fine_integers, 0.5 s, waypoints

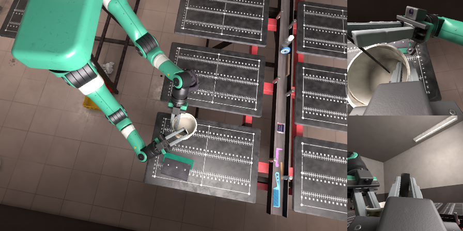R 385 -346 261, 72 40 56, 58 -79 -18, 20. L 340 -308 180, -7 -65 -75, -99 15 -3, 12. Base. Camera 356 -497 1117, -2 25 -97, 100 9 0
38546,-34565,26062,-12172,-1719,-21758,1971,34046,-30752,17955,16431,-19377,6526,1185,0,0,0

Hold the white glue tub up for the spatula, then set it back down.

38452,-34671,26109,-12167,-1724,-21762,4371,34134,-30764,18127,16421,-19439,6628,0,0,1,4
